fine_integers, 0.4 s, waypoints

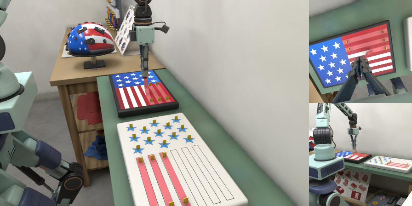R 513 120 116, 0 0 -100, 0 -100 0, 0. Base. Camera 331 -677 442, 23 84 -50, 96 -27 -1
51273,12009,11639,-31376,76,15,0,0,0,0

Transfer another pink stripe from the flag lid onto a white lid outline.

51293,3615,20049,-31389,-60,39,0,0,6,1
